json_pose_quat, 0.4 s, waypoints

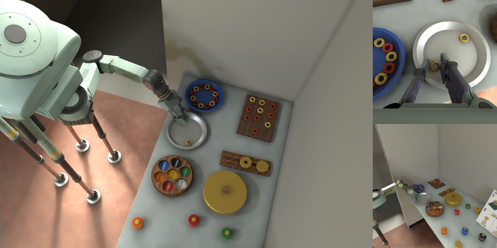R 589 241 32, 63 -11 -77, -17 -98 0, 26. Base. Camera 883 -435 1473, -17 41 -90, 92 39 1
{"arm": {"position": [0.589, 0.241, 0.032], "rotation": [0.032, 0.936, -0.081, 0.341], "gripper": 0.026}, "base": [0.000, 0.000, 0.000]}

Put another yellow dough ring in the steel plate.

{"arm": {"position": [0.590, 0.241, 0.034], "gripper": 0.033}}
